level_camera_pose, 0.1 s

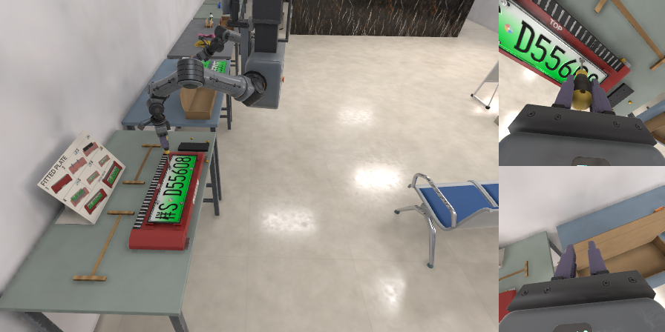R -366 694 1864, -82 53 23, 27 0 96, 26. L -427 857 1161, 0 100 0, -42 0 91, 31. Base. Camera 1100, 1 66 76, 100 -1 0
R409674716418553523527500596026 L393714540500600500458500591031 B500500500

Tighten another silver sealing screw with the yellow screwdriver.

L393715540500600500501500600022
